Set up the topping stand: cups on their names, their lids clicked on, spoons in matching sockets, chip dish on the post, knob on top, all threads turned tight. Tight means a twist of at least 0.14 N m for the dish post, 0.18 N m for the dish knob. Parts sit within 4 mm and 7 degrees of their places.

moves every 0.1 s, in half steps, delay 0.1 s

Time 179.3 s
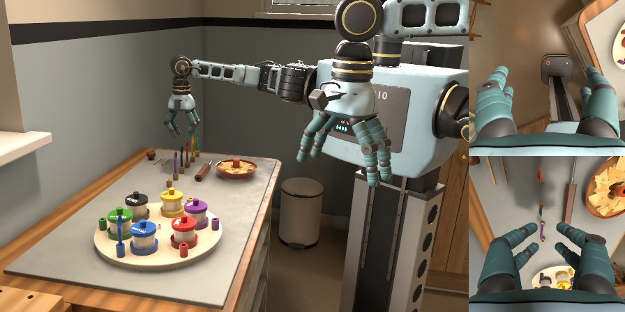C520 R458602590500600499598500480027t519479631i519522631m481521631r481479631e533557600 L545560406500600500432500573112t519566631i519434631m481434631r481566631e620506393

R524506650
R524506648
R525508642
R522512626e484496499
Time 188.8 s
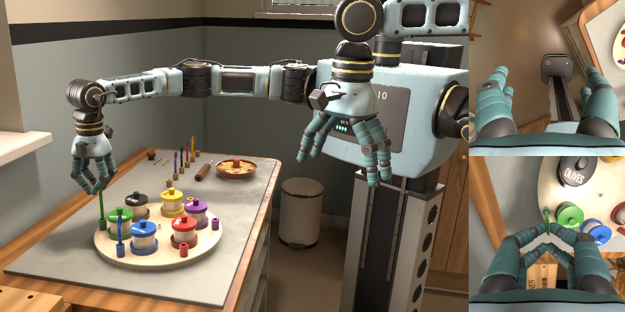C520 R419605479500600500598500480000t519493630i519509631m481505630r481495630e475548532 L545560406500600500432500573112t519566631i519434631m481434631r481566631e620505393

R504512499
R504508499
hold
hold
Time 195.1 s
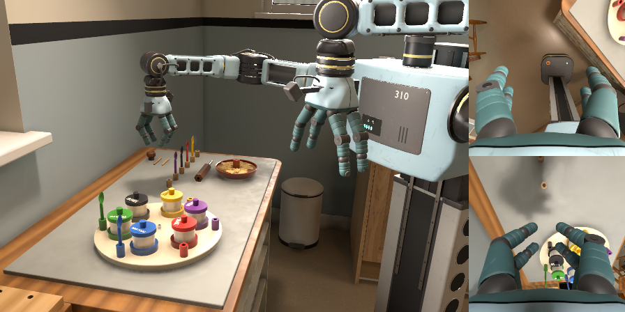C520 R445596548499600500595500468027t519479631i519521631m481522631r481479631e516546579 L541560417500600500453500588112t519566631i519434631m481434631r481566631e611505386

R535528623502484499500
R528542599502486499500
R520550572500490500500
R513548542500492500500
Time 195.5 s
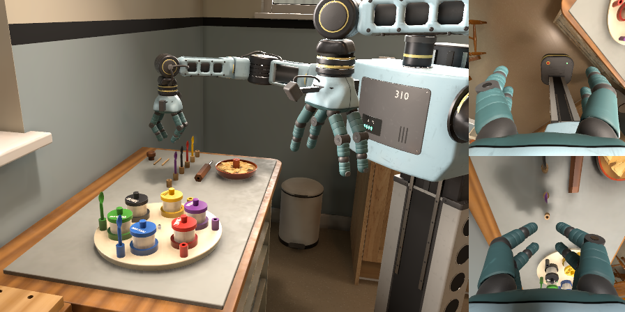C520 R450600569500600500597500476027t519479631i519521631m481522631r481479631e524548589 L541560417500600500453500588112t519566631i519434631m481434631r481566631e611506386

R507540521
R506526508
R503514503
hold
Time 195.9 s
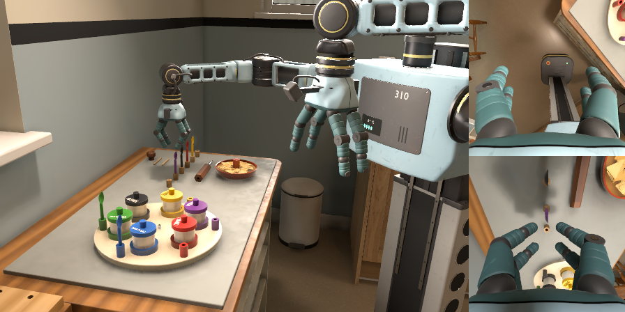C520 R452607574500600500598500480027t519479631i519521631m481522631r481479631e527550592 L541560417500600500453500588112t519566631i519434631m481434631r481566631e611506386

hold
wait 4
R503498497
hold
hold
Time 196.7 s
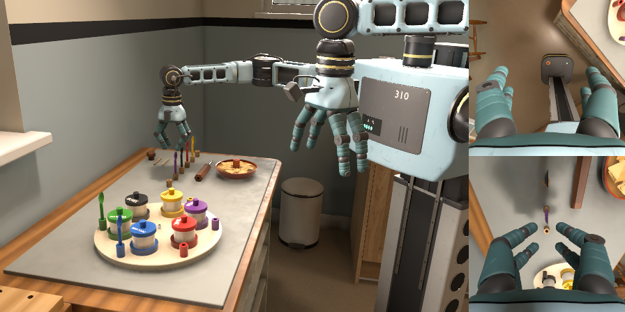C520 R452608574500600500598500480027t519479631i519521631m481522631r481479631e527550592 L541560417500600500453500588112t519566631i519434631m481434631r481566631e611506386

hold
hold
R503510501t500504500i500495500m500495500r500505500
R501524502
R501538502502500499500t500504500i500495500m500495500
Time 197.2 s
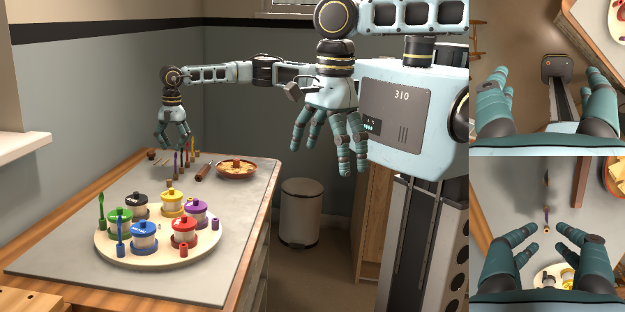C520 R452608574500600500598500480025t519479631i519521631m481521631r481479631e527550592 L541560417500600500453500588112t519566631i519434631m481434631r481566631e611506386

R502544499t500504500i500495500m500495500r500505500
R504540498t500504500i500495500m500495500r500504500
R504530498t500504500i500495500m500495500r500504500
R504518500t500504500i500495500m500495500r500505500
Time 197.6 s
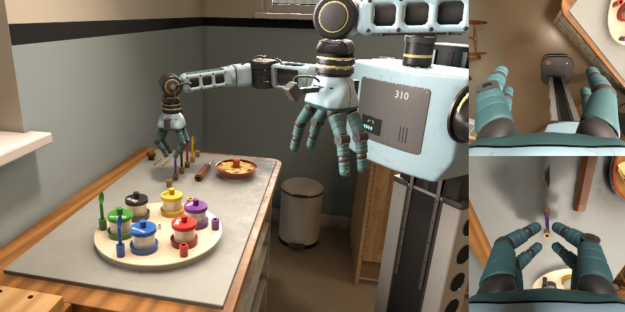C520 R451615574500600501598500480014t519485631i519515631m481515631r481485631e526551591 L541560417500600500453500588112t519566631i519434631m481434631r481566631e611506386

Rt500504500i500495500m500495500
Rt500504500i500495500m500495500r500504500
R502500499t500504500i500495500m500495500r500505500
Rt500505500i500495500m500495500
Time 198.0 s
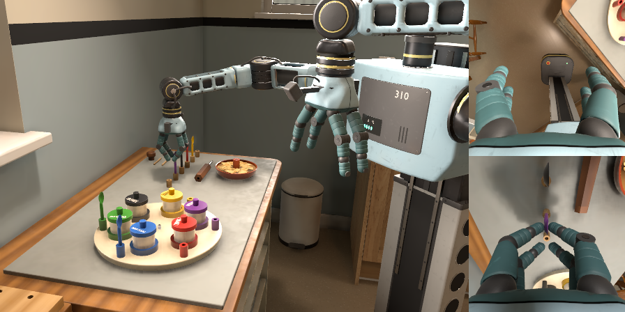C520 R452618574500600501598500480004t519489631i519509631m481510631r481489631e526551591 L541560417500600500453500588112t519566631i519434631m481434631r481566631e611506386

Rt500499500i500500499m500496500r500505500
Rt500502499i500495498m500497499r500503499
Rt500507497i500488494m500490495r500510495
Rt500513494i500481491m500483490r500516491
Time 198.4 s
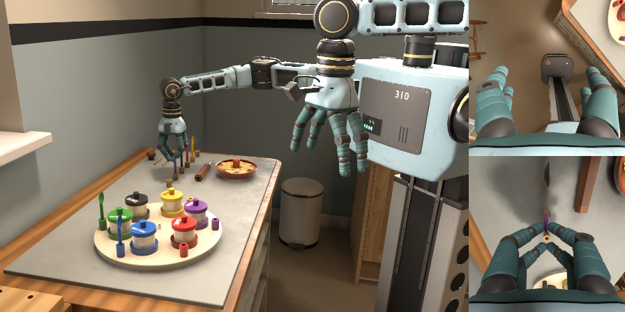C520 R452618574500600501598500480002t519490631i519508631m481506632r481493631e526551591 L541560417500600500453500588112t519566631i519434631m481434631r481566631e611506386

Rt500513494i500480490m500482489r500517490
R504492498t500513494m500482490r500517491
R504480498
R502462499r500517491
R502442499
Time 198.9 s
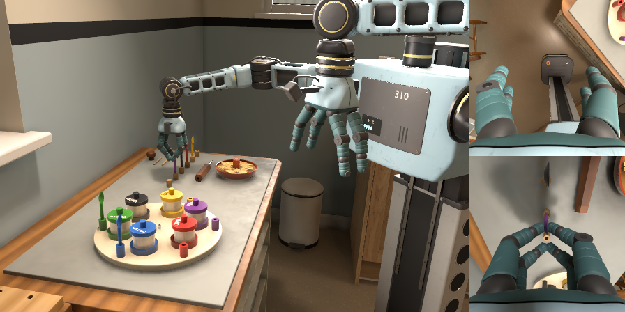C520 R452617574500600501598500480000t519491631i519507631m481505630r481494630e526551591 L541560417500600500453500588112t519566631i519434631m481434631r481566631e611506386

R508428488
R518422463
R531426433
R541442404
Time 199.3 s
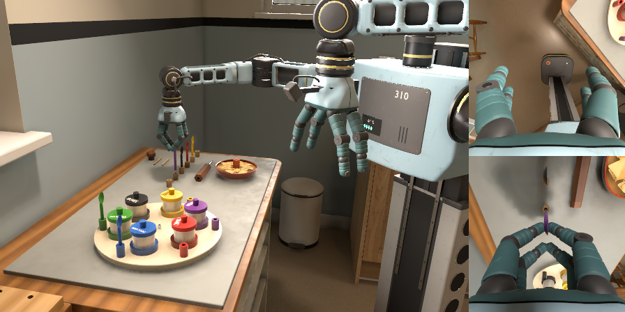C520 R452607573500600500598500480000t519491631i519507631m481505630r481494630e527550592 L541560417500600500453500588112t519566631i519434631m481434631r481566631e611506386

R548458385
R555474376
R555482371e484490485 Le500500500
R557486370
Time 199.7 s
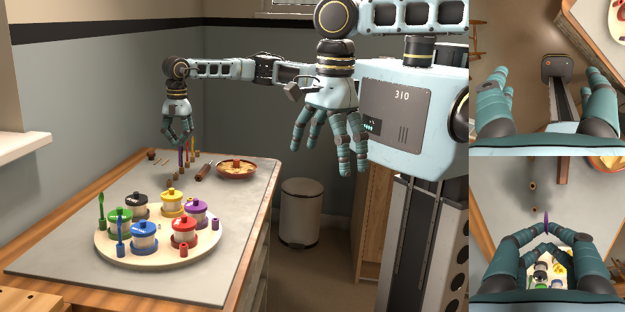C520 R459599556500600501598501480000t519491631i519507631m481505630r481494630e527549592 L541560417500600500453500588112t519566631i519434631m481434631r481566631e611506386

R556486368497500499500
R558486368
R558486368
R558486368
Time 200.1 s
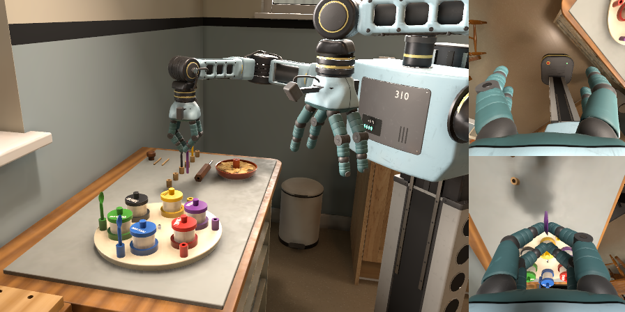C520 R467597535499600501598501480000t519491631i519507631m481505630r481494630e523547588 L541560417500600500453500588112t519566631i519434631m481434631r481566631e611505386

R558488368
R558488368e454484433
R558488368
R558490368
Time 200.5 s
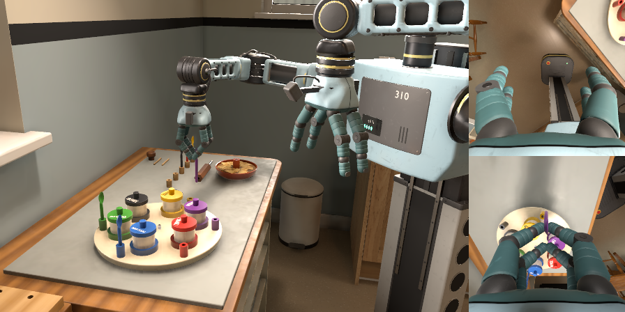C520 R476595514500600501598500480000t519491631i519507631m481505630r481494630e516546579 L541560417500600500453500588112t519566631i519434631m481434631r481566631e611506386

R556496373
R554508378
R546524395
R537542417
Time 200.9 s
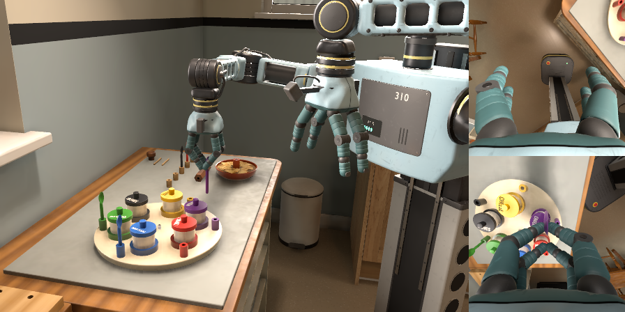C520 R485594493500600501598500480000t519491631i519507631m481505630r481494630e509543565 L541560417500600500453500588112t519566631i519434631m481434631r481566631e611506386

R526548446
R515544471
R508532488
R504520498
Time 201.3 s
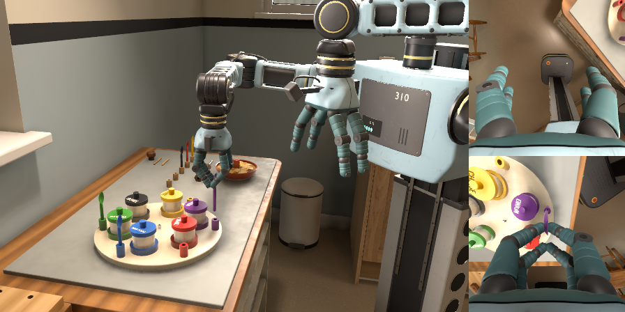C520 R489601482500600501598500480000t519491631i519507631m481505630r481494630e506545556 L541560417500600500453500588112t519566631i519434631m481434631r481566631e611506386

R503510501
hold
hold
hold
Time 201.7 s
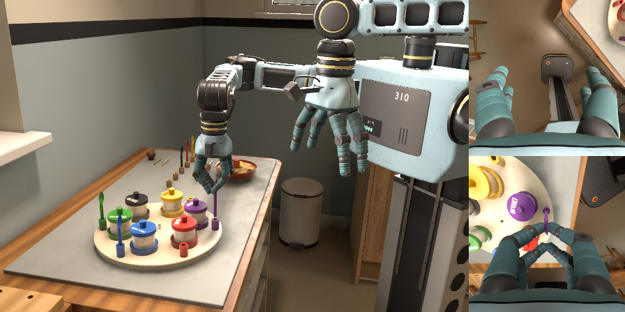C520 R490604481500600500598500480000t519491631i519507631m481505630r481494630e505547556 L541560417500600500453500588112t519566631i519434631m481434631r481566631e611506386

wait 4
R501500502
hold
hold
R503502501
R505506502498500501500
R505512502
R503516501
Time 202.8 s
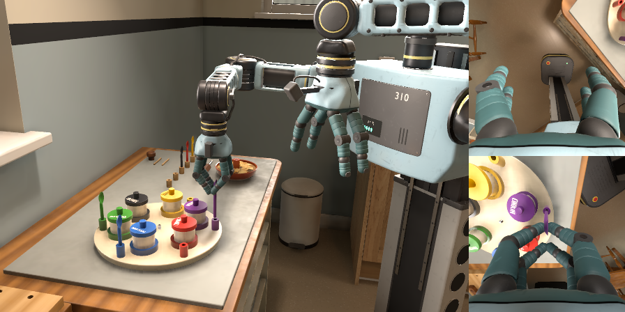C520 R490604481500600500598500480000t519491631i519507631m481505630r481494630e505547557 L541560417500600500453500588112t519566631i519434631m481434631r481566631e611506386

R503516501
R503516501
hold
R503506501
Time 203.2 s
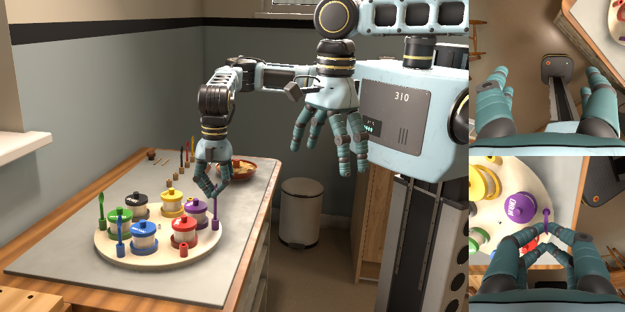C520 R490607482500600499598500480000t519491631i519507631m481505630r481494630e505548557 L541560417500600500453500588112t519566631i519434631m481434631r481566631e611506386

hold
hold
hold
R502512499
R502524499
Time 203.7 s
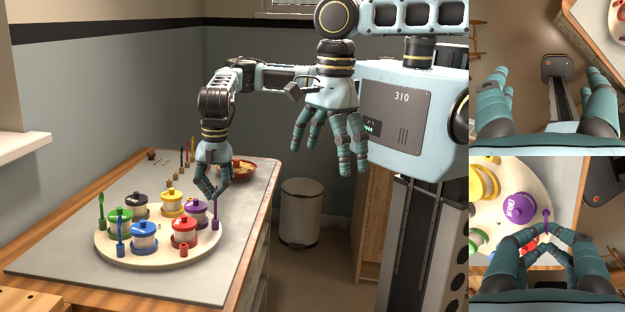C520 R490608482500600499598500480000t519491631i519507631m481505630r481494630e505548557 L541560417500600500453500588112t519566631i519434631m481434631r481566631e611506386

R503530501
R503528501
R503518501
hold
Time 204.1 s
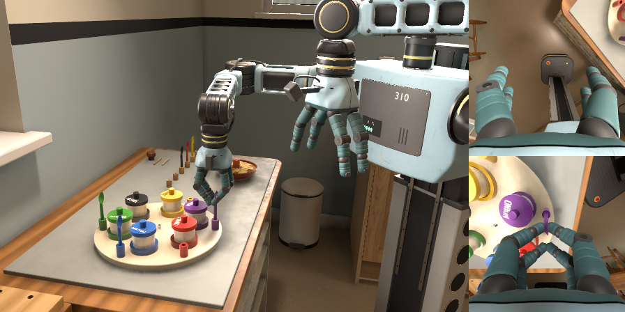C520 R490612482500600499598500480000t519491631i519507631m481505630r481494630e505550557 L541560417500600500453500588112t519566631i519434631m481434631r481566631e611506386

hold
R501504502
hold
hold
Rt500506498i500490496m500491496r500509496
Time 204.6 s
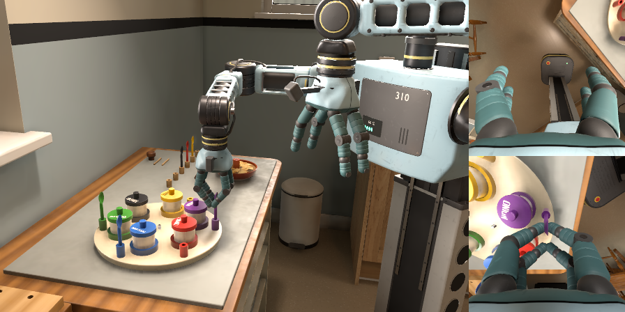C520 R490613482500600499598500480000t519492631i519507631m481505630r481494630e505550557 L541560417500600500453500588112t519566631i519434631m481434631r481566631e611506386

R501504502500498500500t500499500i500499500m500499500r500499500
Rt500498500i500502500m500502500r500498500
Rt500496500i500504500m500504500r500496500
Rt500490500i500512500m500512500r500490500
R503496501t500487500i500515499m500514500r500488500
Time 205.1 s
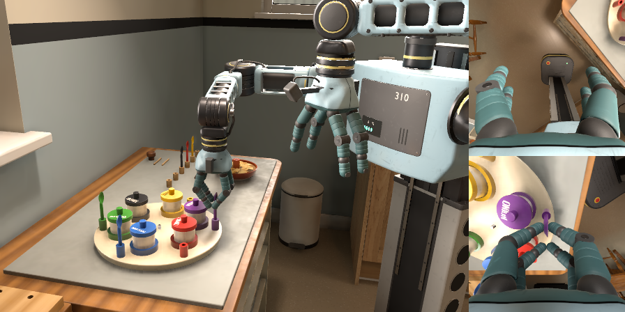C520 R490614482500600500598500480006t519488631i519510631m481508631r481491631e505550556 L541561417500600500453500588112t519566631i519434631m481434631r481566631e611506386

R503486501t500491500i500511499r500489500
R503472501t500497500i500505500m500507500
R501450502498500501500i500501500
R500434509
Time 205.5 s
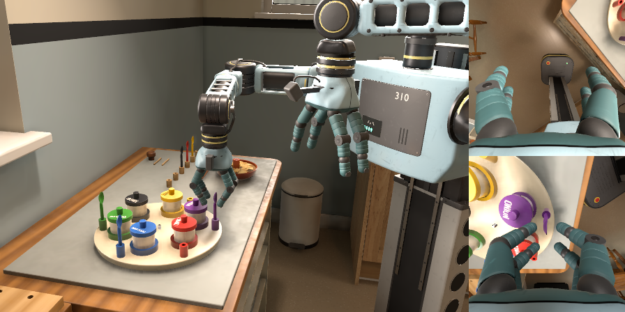C520 R490611482500600499598500480028t519478631i519522631m481520631r481480631e505550557 L541560417500600500453500588112t519566631i519434631m481434631r481566631e611506386

R491428537496500502500m500501500
R478434572496500502500e523474564
R468454607494500501500
R461474626494500501500
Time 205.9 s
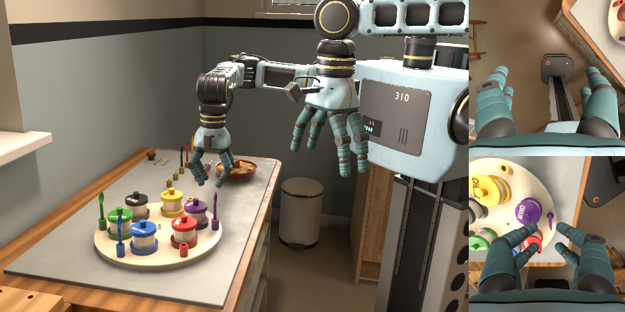C520 R488600488499600497598501480027t519479631i519522631m481521631r481479631e507546562 L541560417500600500453500588112t519566631i519434631m481434631r481566631e611506386

R460492637494500501500
R459502640494500501500
R459506640494500501500
R459506640495500503500
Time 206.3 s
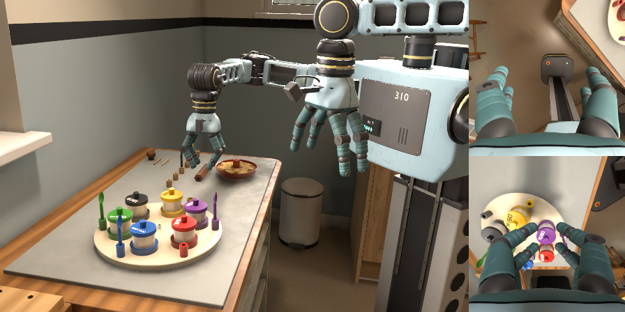C520 R481599510499600493598500481027t519479631i519522631m481521631r481479631e516547580 L541560417500600500453500588112t519566631i519434631m481434631r481566631e611506386

R457508641495502503500
R457508641496502502500
R457508641496500502500
R459508640495500503500
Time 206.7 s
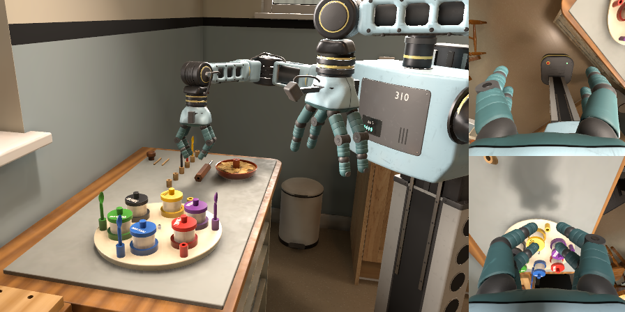C520 R473600533498599489598500480027t519479631i519522631m481521631r481479631e527549592 L541560417500600500453500588112t519566631i519434631m481434631r481566631e611506386

R459508640495500503500
R459508640495500503500
R458508638495500503500
R458508638495502503500
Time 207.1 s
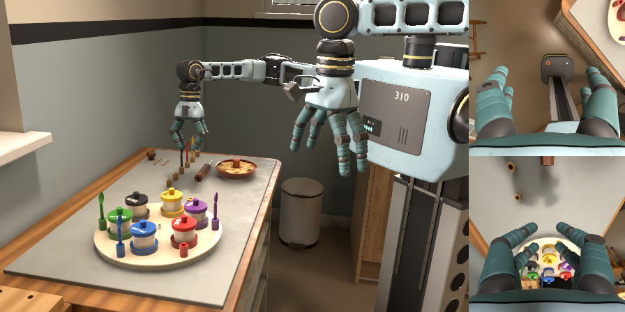C520 R466601556497599485598500480027t519479631i519522631m481521631r481479631e535550598 L541560417500600500453500588112t519566631i519434631m481434631r481566631e611506386

R459508636495502503500
R459508631495502503500
R465510615
R472514597497500503500
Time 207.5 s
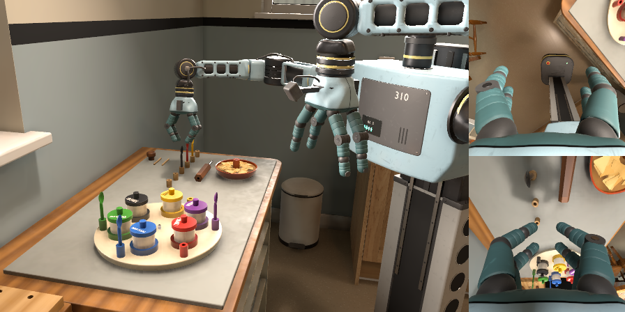C520 R459603578497598481598499480027t519479631i519522631m481521631r481479631e537550599 L541560417500600500453500588112t519566631i519434631m481434631r481566631e611506386

R480516567499500503500
R488518541
R494514520
R499510507
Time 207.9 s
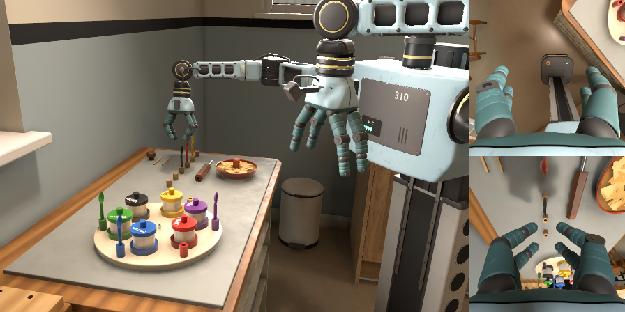C520 R455606589496598479598500480027t519479631i519522631m481521631r481479631e535550598 L541560417500600500453500588112t519566631i519434631m481434631r481566631e611506386

hold
hold
hold
hold
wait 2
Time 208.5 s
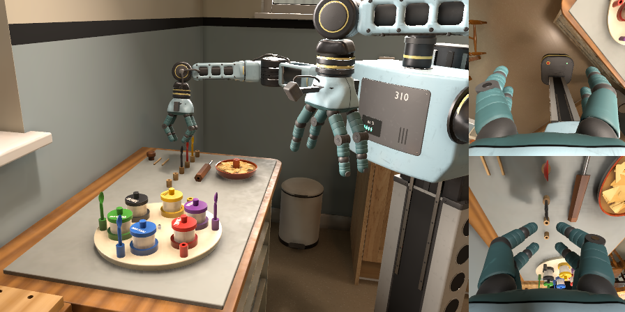C520 R455607590496598480598500480027t519479631i519522631m481521631r481479631e534550597 L541560417500600500453500588112t519566631i519434631m481434631r481566631e611506386

R503496497
hold
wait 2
R503510501t500505500i500495500m500495500r500504500
R503524501
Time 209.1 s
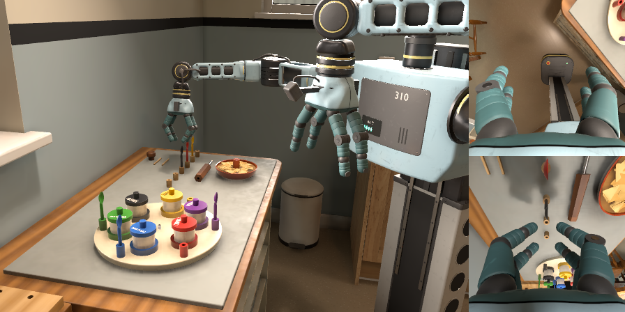C520 R455607590496598480598500480027t519479631i519522631m481521631r481479631e534550597 L541560417500600500453500588112t519566631i519434631m481434631r481566631e611506386

R503538501t500505500m500495500
R503546501t500505500i500495500m500495500r500504500
R503540501t500505500i500495500m500495500r500504500
R503532501t500505500i500495500m500495500r500504500
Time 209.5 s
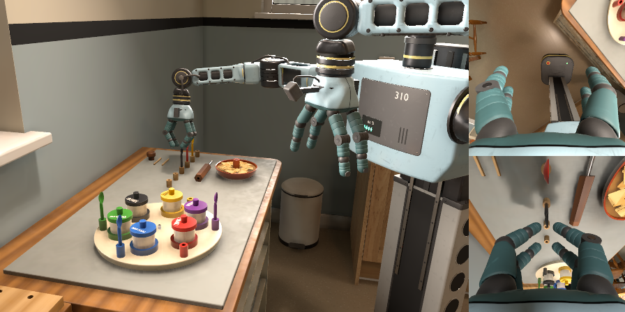C520 R455613590496598480598500480015t519485631i519516631m481516631r481483631e534551597 L541560417500600500453500588112t519566631i519434631m481434631r481566631e611506386

R504516498498500501500t500505500i500495500m500495500r500504500
Rt500505500i500495500m500495500r500504500
Rt500505500i500495500m500495500r500504500
Rt500505500i500495500m500495500r500504500
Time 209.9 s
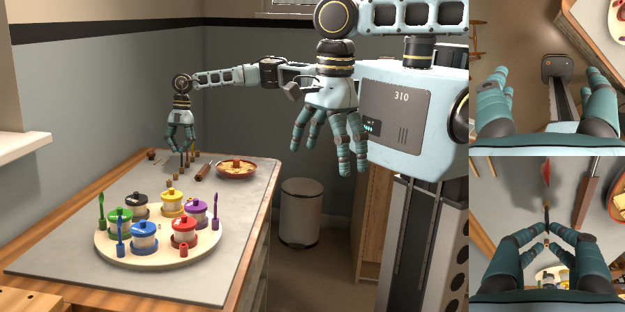C520 R455616590496598479598500480004t519491631i519511631m481510631r481488631e533552597 L541560417500600500453500588112t519566631i519434631m481434631r481566631e611506386

R503498501t500499500i500500499m500495500r500504501
Rt500499500r500504501
Rt500499499i500500499r500504500
Rt500504499i500496499m500497499r500503499
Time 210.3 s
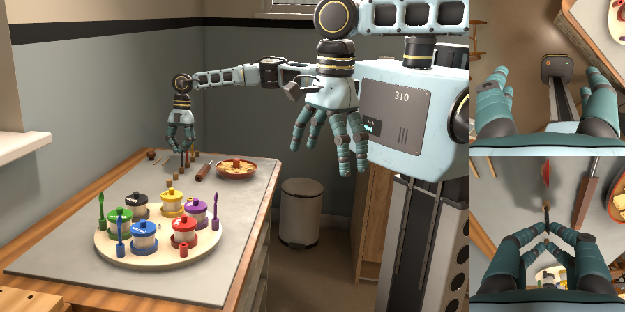C520 R455616590496598479598500480004t519491632i519511631m481506631r481491632e533552597 L541560417500600500453500588112t519566631i519434631m481434631r481566631e611506386

Rt500509497i500489496m500490495r500510495
Rt500513494i500482492m500483490r500516491
R504492498t500513494i500480490m500481489r500518490
R502482499i500480490
R502464499
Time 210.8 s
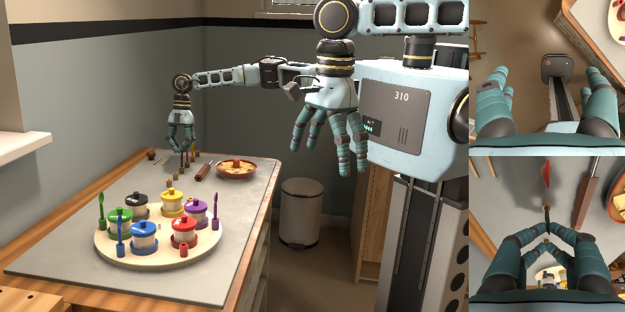C520 R455616590496598479598500480000t519494631i519510631m481504630r481493631e533551597 L541560417500600500453500588112t519566631i519434631m481434631r481566631e611506386

R502444499i500480490
R499430483
R493426457
R485438425
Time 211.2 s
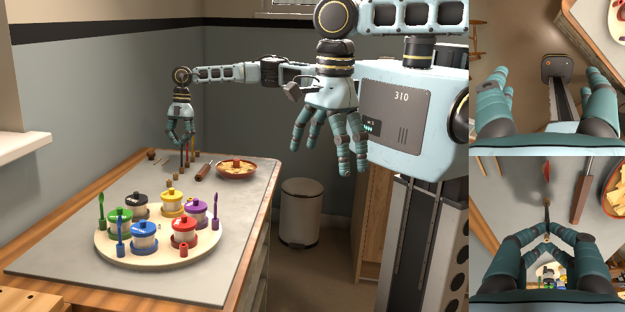C520 R455609590496598479598500480000t519494631i519509631m481504630r481494631e534551597 L541560417500600500453500588112t519566631i519434631m481434631r481566631e611506386

R478454396
R472472378
R472486368
R470492364
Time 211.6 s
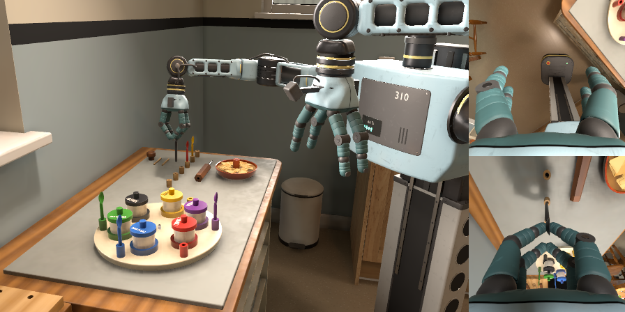C520 R451601575496598479598500480000t519494631i519509631m481504630r481494631e530550594 L541560417500600500453500588112t519566631i519434631m481434631r481566631e611506386

R472496363500500500500
R472496363
R470498364e442496436
R469496362e440496428
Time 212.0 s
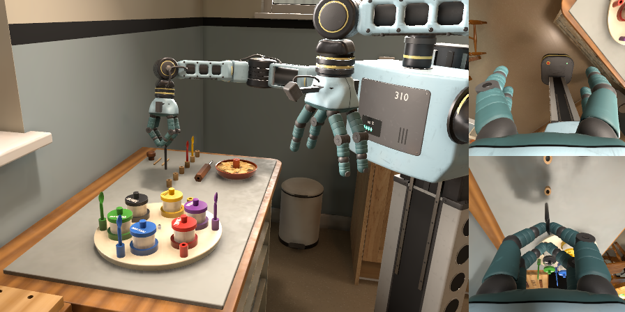C520 R446600553496598480598500480000t519494631i519509631m481504630r481494631e522551587 L541560417500600500453500588112t519566631i519434631m481434631r481566631e611506386

R469496362e443496420
R471496366e447498414
R473498369e451498408
R476500381e459500411
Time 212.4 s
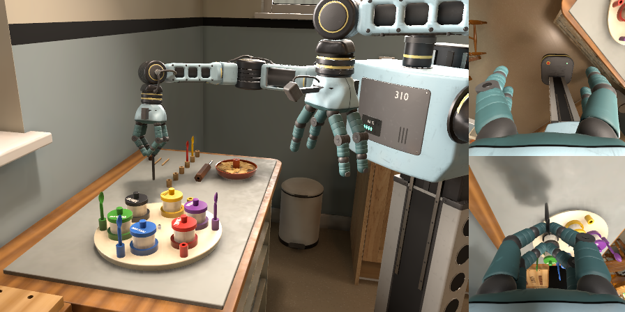C520 R441600531496598480598499480000t519494631i519509631m481504630r481494631e512550574 L541560417500600500453500588112t519566631i519434631m481434631r481566631e611506386

R479504397e466502417
R485506421e475504432
R491510447e485504454
R497510470e491504471
